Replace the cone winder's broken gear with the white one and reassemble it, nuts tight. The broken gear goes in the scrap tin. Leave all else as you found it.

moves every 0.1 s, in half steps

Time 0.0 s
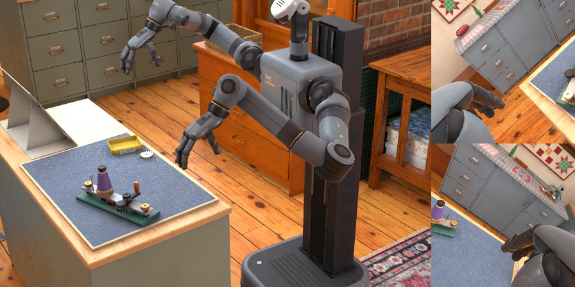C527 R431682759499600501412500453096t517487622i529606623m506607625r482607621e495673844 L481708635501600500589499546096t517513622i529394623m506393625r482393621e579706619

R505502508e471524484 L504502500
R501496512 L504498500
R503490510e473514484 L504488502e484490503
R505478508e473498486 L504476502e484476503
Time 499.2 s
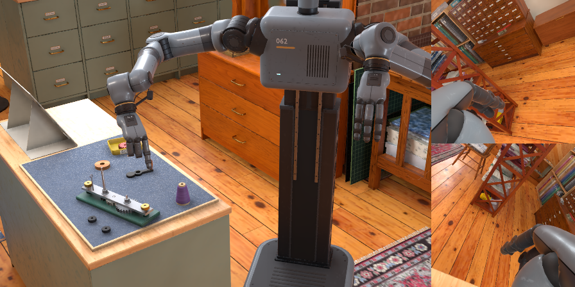C527 R436714651499600499535499406070t517487622i529603625m506544575r487540567e449666763 L587667592501600501529499596096t517513622i529394623m506393625r482393621e668664651

R502500502498504500500
R500498494498508502500e490494471
R497498486498512502500
R494498480496516504500e487488467
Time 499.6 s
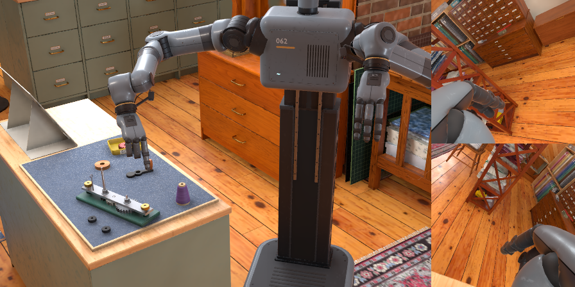C527 R436714649499600499531499405070t517487622i529603624m506544575r487540567e449664762 L587667592501600501529499596096t517513622i529394623m506393625r482393621e668664651

R494502476493520507500e485478463
R490502475491520511500e485470465
R488508479491516511500e487474465
R487518487493510513500e487470461
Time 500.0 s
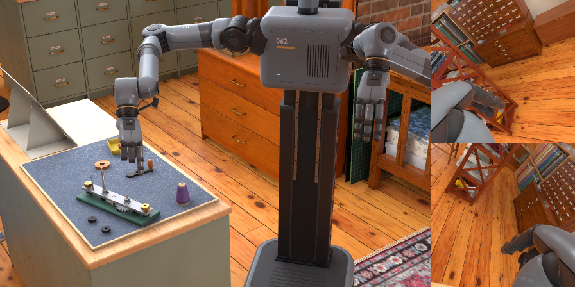C527 R433715642492599494517496402070t517487622i529603624m506544575r487540567e447656760 L587667592501600501529499596096t517513622i529394623m506393625r482393621e668664651

R482522495493506515500e489464465
R476524504491504517500e491464469
R475522512491502517500e494468472
R474520524493500515500e496478474
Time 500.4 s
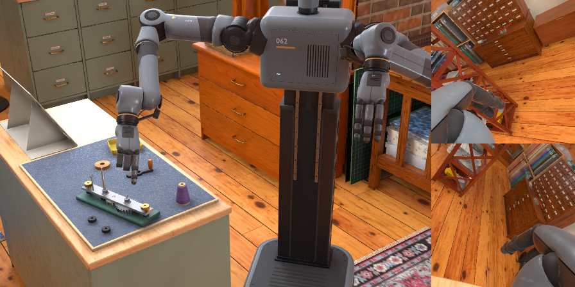C527 R428720640481598490515493401070t517487622i529604624m506544575r487540567e446642755 L587667592501600501529499596096t517513622i529394623m506393625r482393621e668664652

R471518534493498511500e499482482 L502500504
R472520550494496506500e501482488
R475516564496494504500e506472498
R478514580498494504500
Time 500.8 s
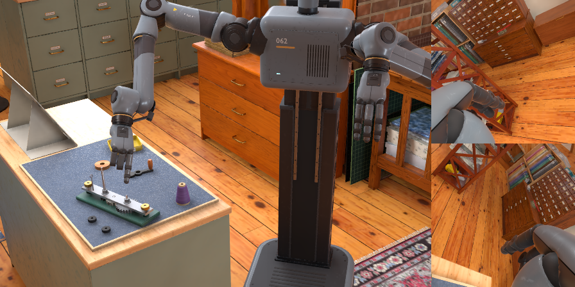C527 R421723649476596486519491402070t517487622i529604624m506544575r487540567e448630754 L587667592501600501529499596096t517513622i529394623m506393625r482393621e668664651

R479508594498492504500
R480502604502490502500e513470513
R489496609504490500500e514476521
R500498622508490495500e518472521
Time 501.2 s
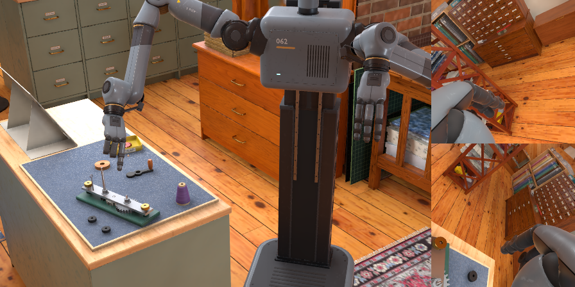C527 R413722668475595485525491404070t517487622i529604624m506544575r487540567e453619758 L587667592501600501529499596096t517513622i529394623m506393625r482393621e668664651

R498494629511492491500e520472519
R504494628513496487500e519478517
R512492625513498485500e519480517
R518490621513500483500e519482515
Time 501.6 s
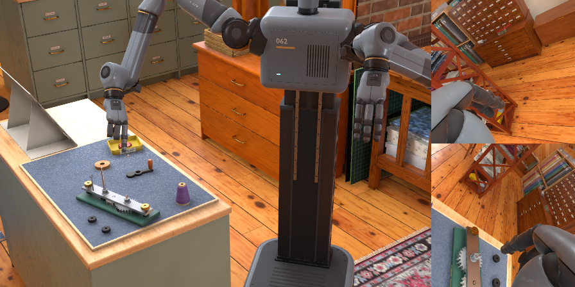C527 R412720691481598490528495404070t517487622i529604624m506544575r487540567e460610764 L587667592501600501529499596096t517513622i529394623m506393625r482393621e668664651

R521490613511502483500e517486513
R526492600511502483500e513490511
R527492586511502483500e509494509
R524494570509502485500e506496506
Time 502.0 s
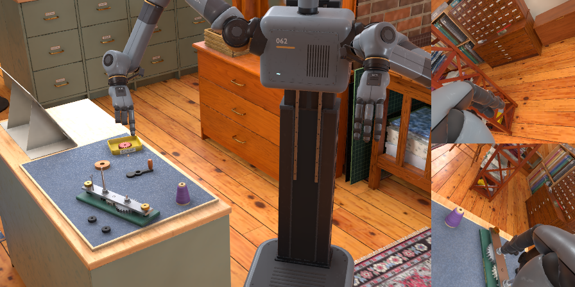C527 R417717714492600496526498404070t517487622i529604624m506544575r487540567e466606769 L587667592501600501529499596096t517513622i529394623m506393625r482393621e668664651

R520498555507502487500e502500500
R515500537505502492500e498502498
R510500519
hold
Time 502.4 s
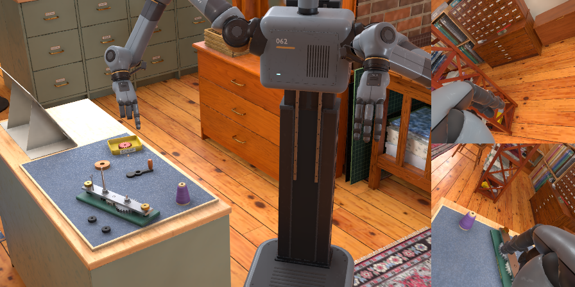C527 R421716724499600500525500403070t517487622i529604624m506544575r487540567e469605771 L587667592501600501529499596096t517513622i529394623m506393625r482393621e668664651

R502502504
hold
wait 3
R504502502
hold
